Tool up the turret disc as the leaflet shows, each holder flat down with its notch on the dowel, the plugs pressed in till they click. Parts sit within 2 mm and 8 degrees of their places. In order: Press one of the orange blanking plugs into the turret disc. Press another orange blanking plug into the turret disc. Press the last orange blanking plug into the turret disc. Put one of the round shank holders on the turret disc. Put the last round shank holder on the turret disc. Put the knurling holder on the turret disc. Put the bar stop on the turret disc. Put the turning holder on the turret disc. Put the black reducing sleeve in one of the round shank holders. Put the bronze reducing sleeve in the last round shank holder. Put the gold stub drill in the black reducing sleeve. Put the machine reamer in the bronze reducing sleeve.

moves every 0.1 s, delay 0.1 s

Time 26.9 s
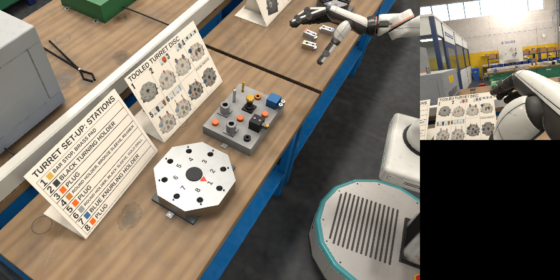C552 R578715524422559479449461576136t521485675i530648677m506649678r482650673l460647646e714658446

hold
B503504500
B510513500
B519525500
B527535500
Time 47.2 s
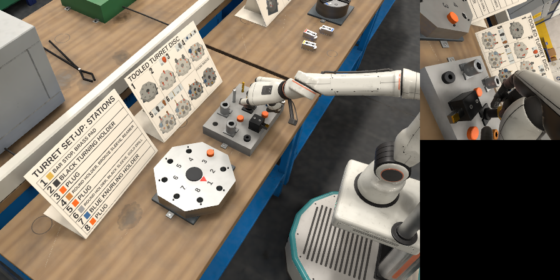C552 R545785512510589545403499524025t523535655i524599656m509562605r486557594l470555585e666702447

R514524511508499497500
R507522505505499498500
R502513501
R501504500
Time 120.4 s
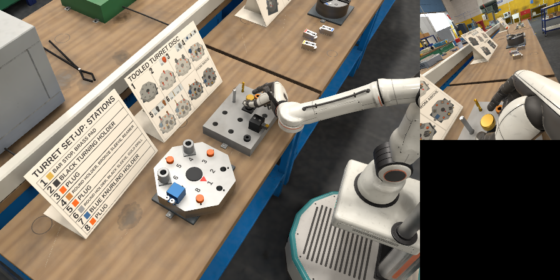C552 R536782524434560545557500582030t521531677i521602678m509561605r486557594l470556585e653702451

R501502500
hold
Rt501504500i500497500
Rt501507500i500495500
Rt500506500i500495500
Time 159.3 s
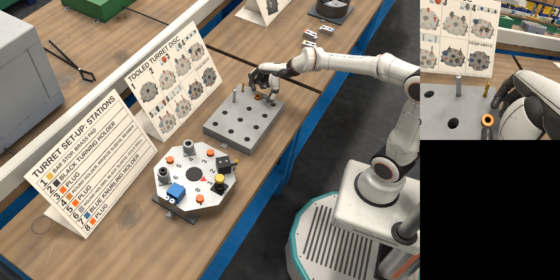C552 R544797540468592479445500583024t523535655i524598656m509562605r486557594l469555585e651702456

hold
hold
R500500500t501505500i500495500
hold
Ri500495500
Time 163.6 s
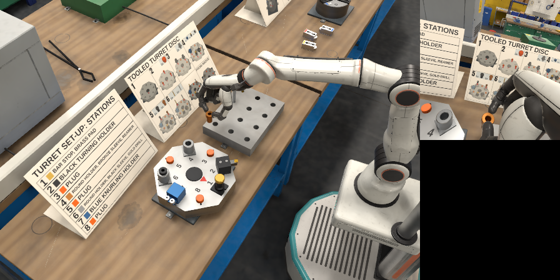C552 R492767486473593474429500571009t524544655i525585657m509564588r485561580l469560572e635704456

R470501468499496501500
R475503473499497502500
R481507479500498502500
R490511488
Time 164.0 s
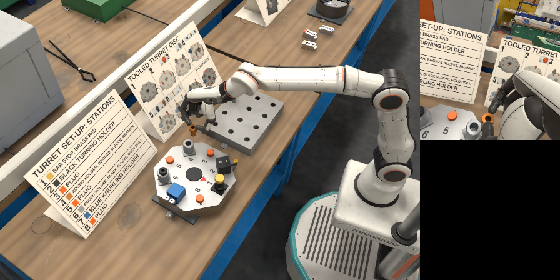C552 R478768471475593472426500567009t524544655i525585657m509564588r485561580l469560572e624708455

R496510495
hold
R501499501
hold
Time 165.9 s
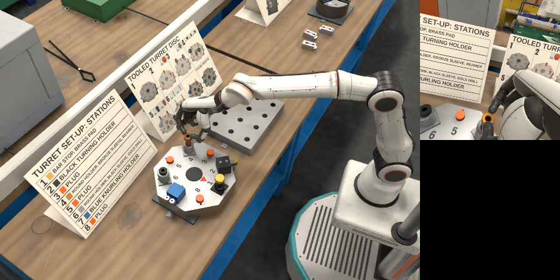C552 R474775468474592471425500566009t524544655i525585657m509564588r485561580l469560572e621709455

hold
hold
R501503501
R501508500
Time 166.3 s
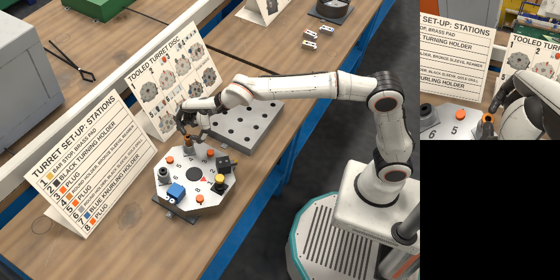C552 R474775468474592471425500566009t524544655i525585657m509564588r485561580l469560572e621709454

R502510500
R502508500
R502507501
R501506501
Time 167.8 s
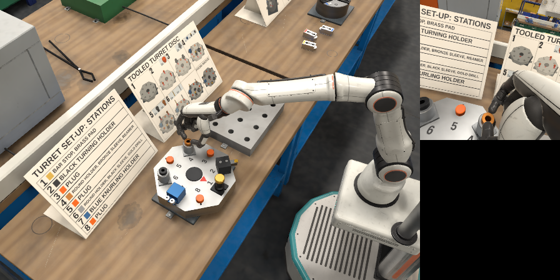C552 R474781468474592471425500566011t524543655i525586657m509564588r485561580l469560572e621709455

Rt500492500i499509500m500499506r500499502l501497503
Ri499510499m500499508r500497509l500498504
R501498501t499496499m499501510r500499507l501497508
Rm499500509r500499504l500499505
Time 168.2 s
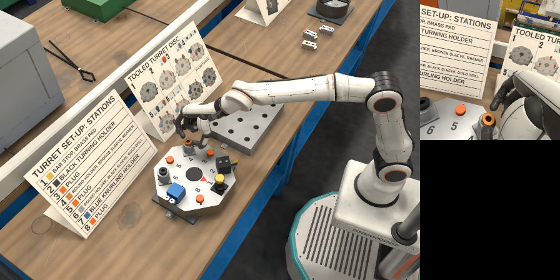C552 R474781468474592471425500566022t524536655i524595657m509563594r486559583l469557575e621709455

Rm500499507r500500503
Rm500498505r500500503l501500502
R502497501m500499503r500500503l501500502
R505489506499501501500r500500503l501500502
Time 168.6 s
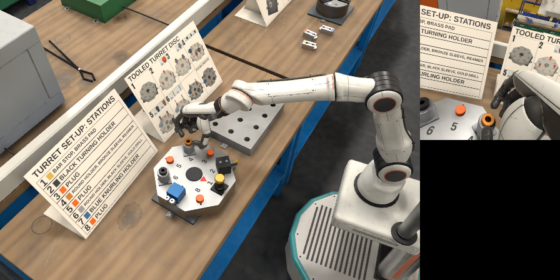C552 R474781468474592471425500566024t523535654i524598656m509562604r486558589l469556581e620709455

R510481513498502502500t501504500i500497500r500499504l501499503
R518481525496504503500t501506500i500495500r500499503
R524487536494506505500
R529494544493507507500i500495500
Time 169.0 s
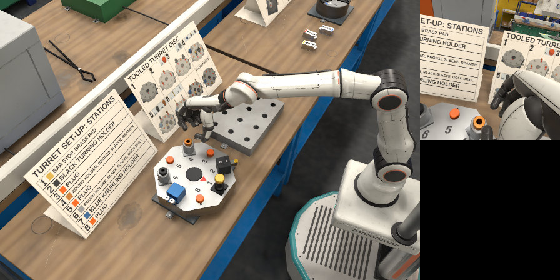C552 R478775473471590469428500569020t524538654i524596656m509562605r486557594l470555584e625707455

R532498547493508507500i501495500
R533501550493509507500t500501500
R532501548493509507500t500502500
R533501548494509508500t500503500
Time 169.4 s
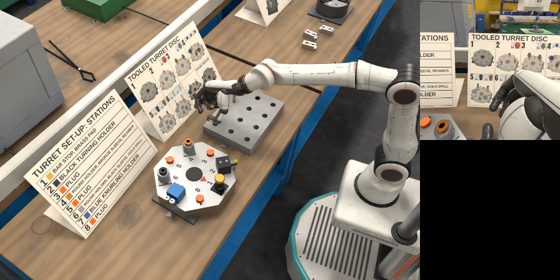C552 R490774493457583464436500577014t524541654i525590657m509561605r486557594l470555584e637704457

R533500547494509508500t500500499i500498500r500500499
R533502547494509508500t500503499i500494498m500500497r500500497l500501498
R533502547495509508500t500499500i500499500m500500501r501500500l500501500
R532502546495509508500t500504500i500497499m500500499r500500499l500500499
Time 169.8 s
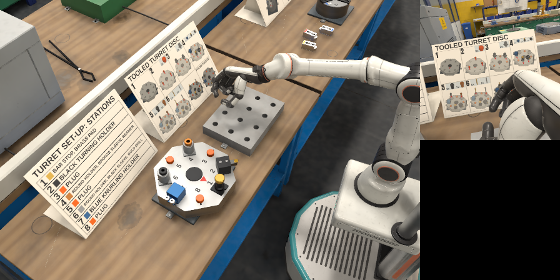C552 R504774514442573463447500585011t524543654i525588656m509561604r486557593l470555584e645702457

R532502547495509509500t500501501i500502501m500501502r500500502l501500501
R531504545496509509500
R530505544496509508500r500500501
R526511538496508507500m500500501
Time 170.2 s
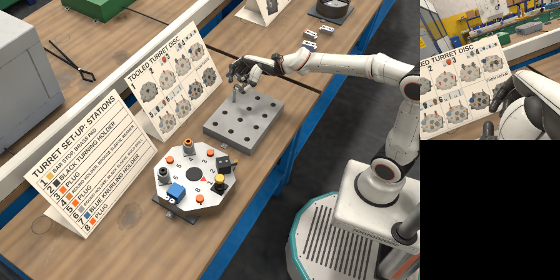C552 R517774534428561467458500591009t524545654i525588657m509562605r486557594l470556584e648702458

R522517532497507506500
R514521519499505504500
R507522510500503503500
R502514502
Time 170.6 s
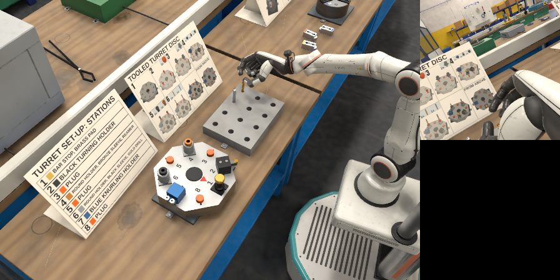C552 R526780548420553472467501595009t524545655i525589657m509562605r486557594l470556584e646703462

hold
hold
hold
hold
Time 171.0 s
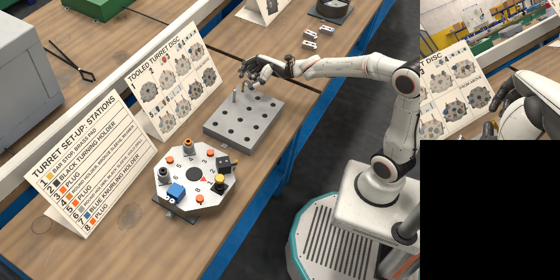C552 R527784549419552473468500595009t524545655i525589657m509562605r486557594l470556584e645703464

hold
R500499499
R499500498
hold
hold
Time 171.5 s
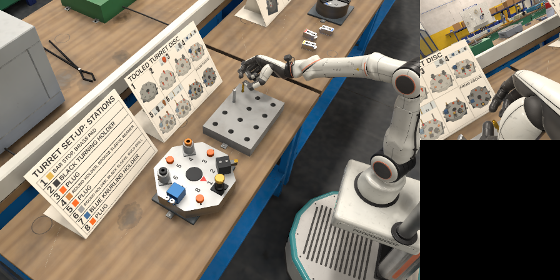C552 R526784549419552473468500595009t524545655i525589657m509562605r486557594l470556584e645703464

hold
R501504499499500500500
R501509499
R501511500
R501511500
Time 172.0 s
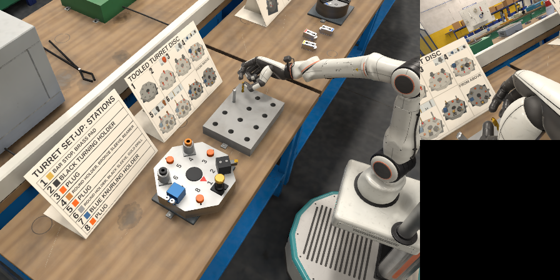C552 R527786548419552473468501595009t524545655i525589657m509562605r486557594l470556584e644704465

R501509500
R501507499
hold
hold
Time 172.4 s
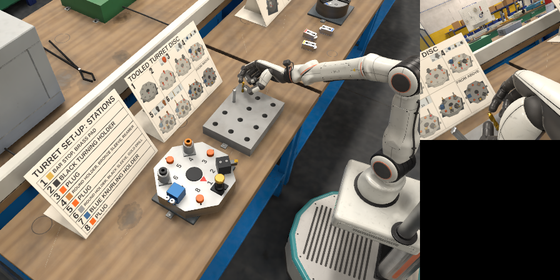C552 R527791548419552473468501595009t524545655i525589657m509562605r486557594l470556584e643704467

R500499500
Rt500505500i500495500
hold
Ri500495500
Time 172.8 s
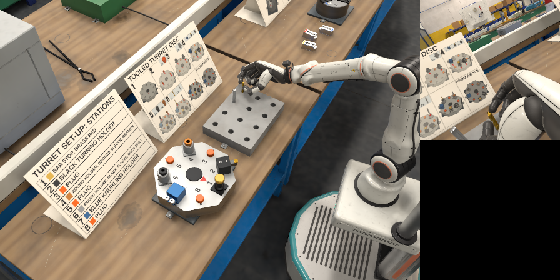C552 R527791548419552473468501595006t524547655i525586657m509562605r486557594l470556584e643704467

Rt500503500i501495500
Ri501495500
Rt500503500i501494500
Rt500503500i500494500
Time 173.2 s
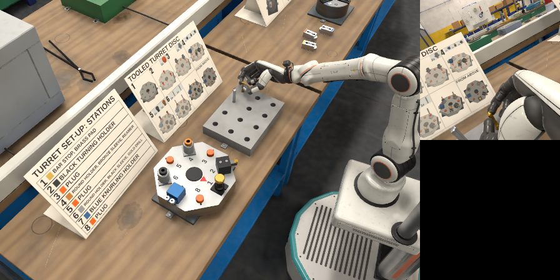C552 R527791548419552473468501595000t524551655i526581657m509562605r486557594l470556584e643704467

Rt500500499i500498499
Rt501504497i501496496m500500497r500500498l500500498
Rt501507496i501493495m500499495r500500496l500500496
Rt501509496i501493496r500500496l501500496
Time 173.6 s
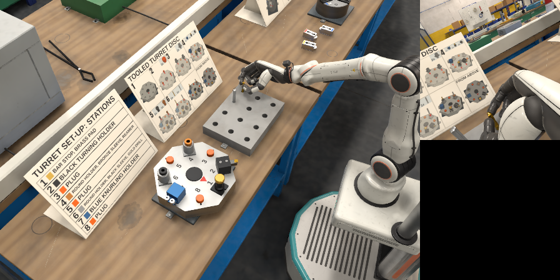C552 R527791548419552473468501595000t524551654i526578656m509562604r486557593l470556583e643704467

Ri501493497m500500495r500500496l501501496
Ri501493497m500500495r500500496l501501496
Rr500500496
Rm500500496r500501496l500501497
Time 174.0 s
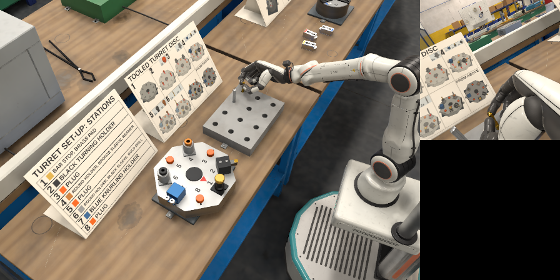C552 R527791548419552473468501595000t524552654i526578656m509561597r486557587l470557578e643704467

R501496499m500500496r500501496l500501497
R501489499
R501482500m500501496r499501497l500501497
R501479500
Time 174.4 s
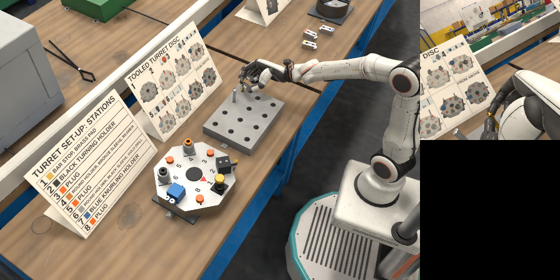C552 R527788548419552473468501595000t524552654i526578656m509561593r486558583l470558574e644704466

R500475500m500502498r499502498l500501498
R500470499
R499464497500499500500m500502499r500502499
R497455494500497500500
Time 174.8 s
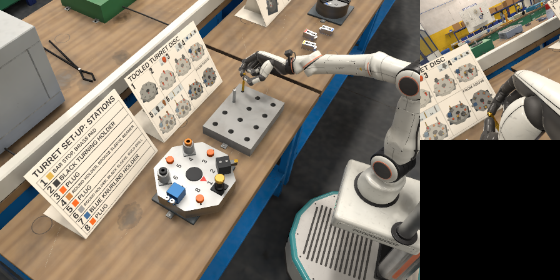C552 R526777548419552473468501595000t524552654i526578656m509563590r486559580l469559572e647703462

R492453487500496500500
R487454479501494500500
R481465470501492500500
R476480463500489500500
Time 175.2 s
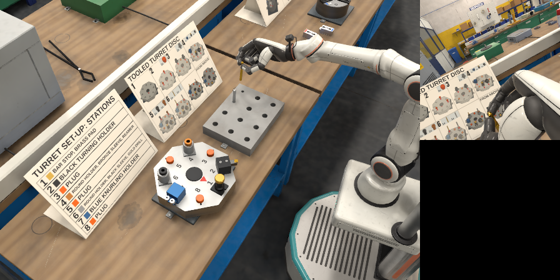C552 R522758541421552467462500592000t524552654i526578656m509564589r486560580l469559572e651702456

R472491457499488500500
R471497455500487500500
R471499455500487501500
R471499455499487501500
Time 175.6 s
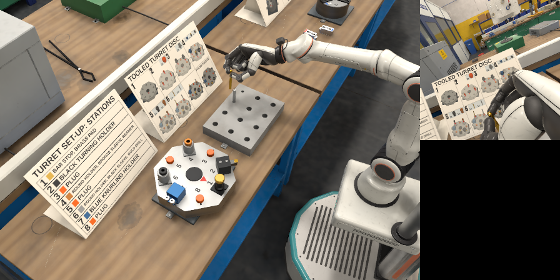C552 R510754522429553454446501584000t524552654i526578656m509564589r486560580l469559572e650702456

R471499455499488501500
R471499456500488501500
R471500455500488501500
R470499454500488501500
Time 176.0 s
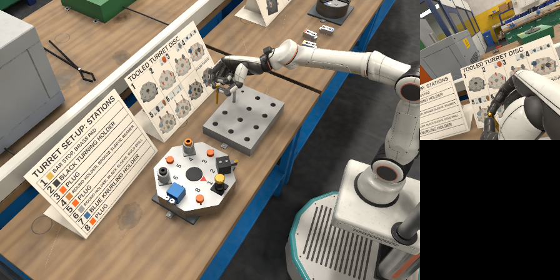C552 R497754502438553442432501573000t524552654i526578656m509564589r486560580l469559572e645703458

R471499454499488500500
R471499455499488500500
R470499454499487501500
R470500454500487501500
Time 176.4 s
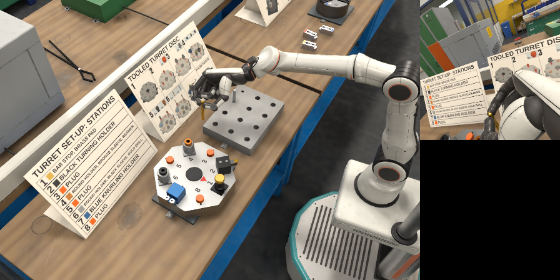C552 R484754481450553431419501559000t524552654i526578656m509564589r486560580l469559572e636704461

R471499455500488501500
R471499455499489501500
R471499455499489501500
R471499454499488501500
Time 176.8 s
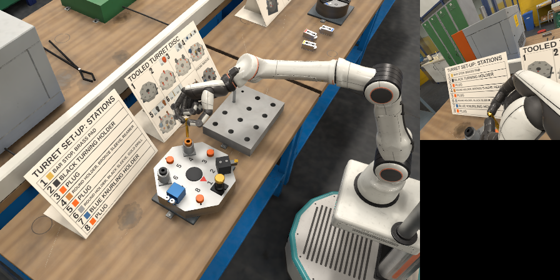C552 R471754461464553423410502543000t524552654i526578656m509564589r486560580l469559572e623709463

R472499457499489501500
R473500460499490501500
R476501464499491502500
R480503469499492502500
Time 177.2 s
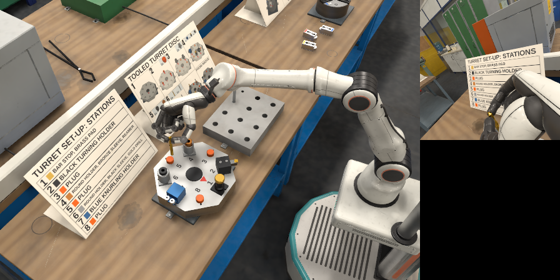C552 R460755443478553418404502527000t524552654i526578656m509564589r486560580l469559572e608716463

R486506477499495501500
R491511486499497501500
R496510494
hold
